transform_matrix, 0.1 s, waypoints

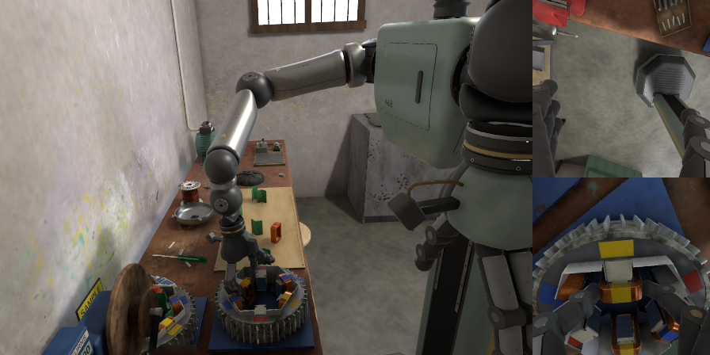R 491 -28 75, -12 6 -99, -63 -78 3, 40, tips 0 -30 145, 23 103 129, 0 28 146, -23 100 132. L 303 451 400, 0 0 -100, 0 -100 0, 126, tips 0 76 145, 23 -74 147, 0 -74 147, -23 -74 147. Base. Camera 529 684 649, -13 -92 -38, -99 16 -4
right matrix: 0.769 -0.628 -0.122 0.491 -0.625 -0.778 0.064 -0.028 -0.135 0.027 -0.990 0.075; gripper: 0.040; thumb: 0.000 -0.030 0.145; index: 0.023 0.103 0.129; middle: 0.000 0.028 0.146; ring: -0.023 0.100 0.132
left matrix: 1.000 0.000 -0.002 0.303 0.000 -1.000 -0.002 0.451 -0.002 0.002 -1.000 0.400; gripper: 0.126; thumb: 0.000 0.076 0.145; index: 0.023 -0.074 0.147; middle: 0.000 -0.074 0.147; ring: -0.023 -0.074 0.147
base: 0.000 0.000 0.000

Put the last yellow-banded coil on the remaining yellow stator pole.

right matrix: 0.776 -0.631 -0.031 0.501 -0.631 -0.776 -0.007 -0.036 -0.020 0.026 -0.999 0.074; gripper: 0.025; thumb: 0.000 -0.014 0.140; middle: 0.000 0.003 0.138
left matrix: 1.000 0.001 -0.002 0.303 0.001 -1.000 -0.001 0.451 -0.002 0.001 -1.000 0.399
base: 0.000 0.000 -0.001
